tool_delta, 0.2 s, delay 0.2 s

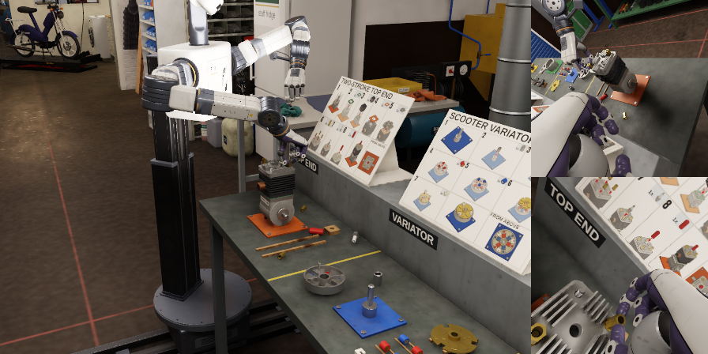R 78 572 1564, -1 100 -1, 78 1 62, 2, tips 18 34 106, 20 58 108, 7 45 63, -10 41 56, -22 42 51. L 93 465 1955, 0 100 0, 22 0 97, 15, tips 17 -26 106, 17 -68 107, 7 -43 74, -10 -40 66, -22 -40 59. Base. Camera 787, 0 36 93, 100 1 0

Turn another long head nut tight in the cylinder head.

R502499500499500570498t501508496i501491495m500500500r500502499l500500500 L500500500500500500499t500500500i500500500m500500500r500500500l500500500 B500500500
